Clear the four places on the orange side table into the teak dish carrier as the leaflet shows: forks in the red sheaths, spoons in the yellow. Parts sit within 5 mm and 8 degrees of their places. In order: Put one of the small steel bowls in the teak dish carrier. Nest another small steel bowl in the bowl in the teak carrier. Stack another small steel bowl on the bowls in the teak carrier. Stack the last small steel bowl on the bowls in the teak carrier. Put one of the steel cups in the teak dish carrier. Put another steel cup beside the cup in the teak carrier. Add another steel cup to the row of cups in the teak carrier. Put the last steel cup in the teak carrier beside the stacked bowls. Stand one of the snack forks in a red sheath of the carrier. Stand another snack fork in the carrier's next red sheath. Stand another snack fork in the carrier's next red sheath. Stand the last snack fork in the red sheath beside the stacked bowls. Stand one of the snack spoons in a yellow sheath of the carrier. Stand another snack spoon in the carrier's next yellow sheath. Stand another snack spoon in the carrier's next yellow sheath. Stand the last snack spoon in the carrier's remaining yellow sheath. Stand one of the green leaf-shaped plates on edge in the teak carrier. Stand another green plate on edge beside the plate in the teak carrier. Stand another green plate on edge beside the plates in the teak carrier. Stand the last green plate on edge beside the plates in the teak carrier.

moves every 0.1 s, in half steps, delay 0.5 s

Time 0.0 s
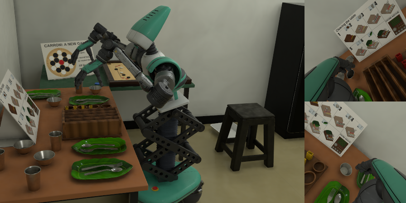C521 R405635747500600500404500471096t515488623i521606624m504606625r487607622l472604602e431615836 L431635648501600500596499528096t515512623i521394624m504394625r488393622l472396602e516634620

hold
R501494513500500503500
R503486533503498506500
R506478562504496510500 L501498501
R507470592502496514500
R510466611501498516500
R513464617501502516500
R521462617495500518500
R528460616489496521500
R537460613484488523500
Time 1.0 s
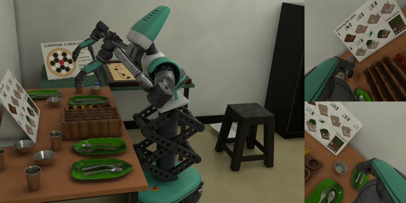C521 R405632757494600502405495469096t515488623i521606624m504606625r487607622l472604602e435616842 L431635648501600500596499528096t515512623i521394624m504394625r488393622l472396602e516634620

R544460606478478529500e675578553
R542466586479480530500
R532480561488486525500
R517492533495492515500
hold
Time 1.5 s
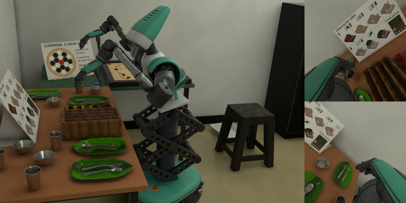C521 R409621788476597495409476468096t515488623i521606624m504606625r487607622l472604602e461625865 L431635648501600500596499528096t515512623i521394624m504394625r488393622l472396602e516634620

R500500503
hold
hold
R500498500
hold
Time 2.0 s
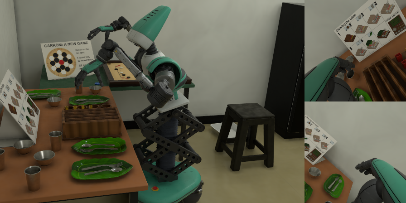C521 R417615804457588479421453460096t515488623i521606624m504606625r487607622l472604602e495643871 L431635648501600500596499528096t515512623i521394624m504394625r488393622l472396602e516633620

Lr500502501
Li501500500m501500500r500525500l501510505
Li502500500m502500500r501555484l504540505
Li502500500r502559458l507562483
Lr502538446l506552457
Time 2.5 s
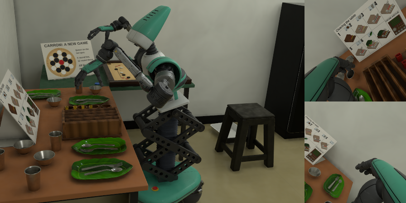C521 R417615805458588479421453460096t515488623i521606624m504606625r487607622l472604602e495643871 L431635648501600500596499528096t515512623i521394624m504394625r488393622l472396602e516633620

Lr501513462l503524456
Lr501502484l500504476
Lr500500496l500499491
B500500499
Ll500499497 B499503494
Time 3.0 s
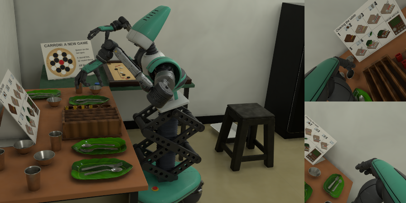C521 R417615805458588479421453460096t515488623i521606624m504606625r487607622l472604602e495643871 L431635648501600500596499528096t515512623i523394624m506394625r489455593l477450598e516633620

B497508484
Ll501500499 B496513472
B495517462
B494521452
B492525443
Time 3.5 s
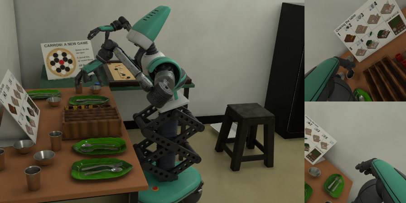C521 R417615805458588479421453461096t515488623i521606624m504606625r487607622l472604602e496643871 L431635648501600500596499528096t515512623i523394624m506394625r490460566l478461561e516633620

B492529436
B491532430
B491534426
B490535423
B490536421
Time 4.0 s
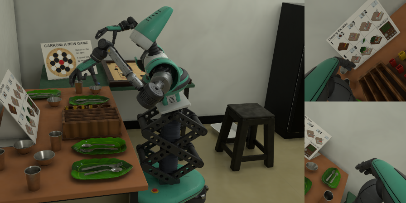C521 R430615812456588485416453472096t515488623i521606624m504606625r487607622l472604602e514643867 L423635655501600500599499515096t515512623i523394624m506394625r490460566l479461560e505633615

B491536422
B491534424
B491532428
B491530434
B492527441
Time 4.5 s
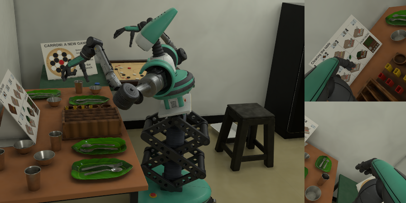C521 R462615820453588499412453499096t515488623i521606624m504606625r487607622l472604602e562643846 L408635673501600500599499484096t515512623i523394624m506394625r490460566l479461560e472633610

B493523449
B495519458
B496514468
B497509479
B498505490
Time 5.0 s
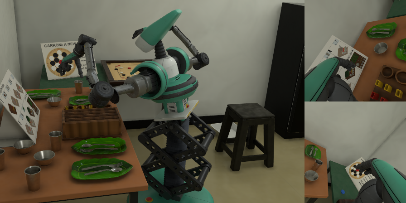C521 R489615820454588510414453520096t515488623i521606624m504606625r487607622l472604602e589643824 L400635690501600499592499461096t515512623i523394624m506394625r490460566l479461560e450633613

hold
hold
hold
L495506480497502497500
L488516454492506494500
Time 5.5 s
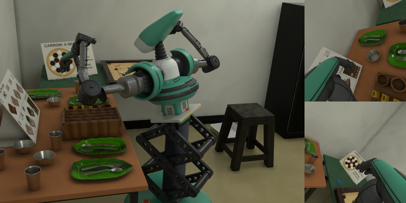C521 R502615817456588516417453530096t515488623i521606624m504606625r487607622l472604602e604643806 L398635699501600499586499450096t515512623i523394624m506394625r490460566l479461560e436633618

L480526423490512490500
L474534399491516487500
L473538386493518487500
L475540382496518490500
L479542380500514492500
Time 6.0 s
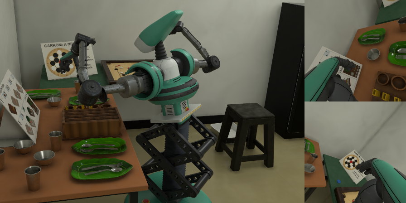C521 R502615818456588516417453530096t515488623i521606624m504606625r487607622l472604602e604643805 L397636696502600498586497449096t515512623i523394624m506394625r490460566l479461560e436633617

L482544380503512492500e578470460
L485544381504512493500
L487546381506510497500
L493548381507508499500
L499548381506508500500
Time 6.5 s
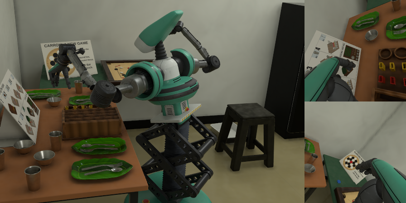C521 R502615817456588516417453530096t515488623i521606624m504606625r487607622l472604602e604643805 L391646667512599491576485437096t515512623i523394624m506394625r490460566l479461560e454628601

L503548380504506502500
L506548380506504503500
L507546381505502506500
L510546381504502507500
L516548382503500509500
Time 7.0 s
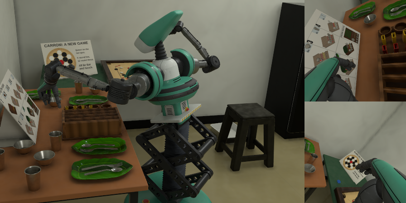C521 R502615817456588516417453530096t515488623i521606624m504606625r487607622l472604602e604643806 L388659635515599496569486429096t515512623i523394624m506394625r490460566l479461560e473621593

L517548383501498510500
L520546386500496511500
L522544395498496510500
L520534419497496508500
L515522448497496506500
